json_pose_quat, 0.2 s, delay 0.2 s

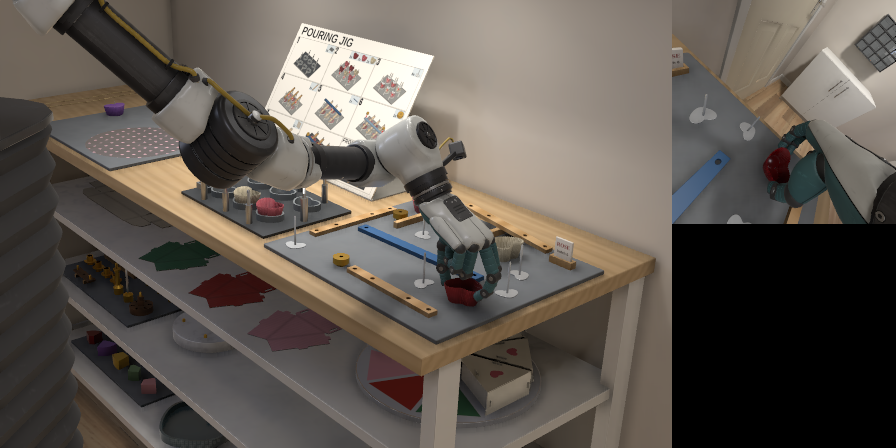R 295 -696 840, 0 0 -100, -45 -90 0, 48, tips 15 15 124, 24 77 125, 7 77 125, -10 41 59, -21 40 53. Base. Camera -963 -830 1447, 89 24 -38, 26 -97 1
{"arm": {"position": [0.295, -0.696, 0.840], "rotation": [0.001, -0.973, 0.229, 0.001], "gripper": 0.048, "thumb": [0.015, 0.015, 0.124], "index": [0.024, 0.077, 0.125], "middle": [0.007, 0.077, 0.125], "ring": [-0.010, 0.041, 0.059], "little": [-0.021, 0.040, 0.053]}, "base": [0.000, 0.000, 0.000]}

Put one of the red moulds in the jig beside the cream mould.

{"arm": {"position": [0.310, -0.675, 0.880], "rotation": [-0.001, -0.985, 0.173, 0.000], "gripper": 0.032, "thumb": [0.016, 0.028, 0.122], "index": [0.024, 0.070, 0.124], "middle": [0.007, 0.071, 0.124], "ring": [-0.010, 0.042, 0.056], "little": [-0.022, 0.042, 0.051]}}
